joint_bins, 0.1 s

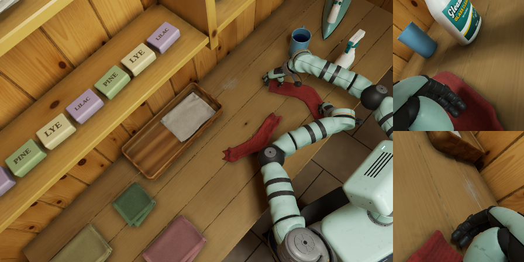R joints 86 35 -54 51 103 -71 0, 707 -106 863, -3 -2 -100, 68 74 -3, 36, tips 13 15 104, 18 64 105, 3 64 105. L joints 95 5 -70 84 74 -103 110, 467 -196 865, 0 0 -100, -95 33 0, 31, tips 13 -18 104, 18 -61 105, 3 -61 105. Torso joints 168. Base. Camera 158 410 2059, 40 -9 -91, -46 -88 -12

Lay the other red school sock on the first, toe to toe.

127 127 128 127 127 129 127 114 128 128 128 128 128 128 128 128 128 127 128 127 128 126 129 128 98 128 128 128 128 128 128 128 128 128 128 128 128 128
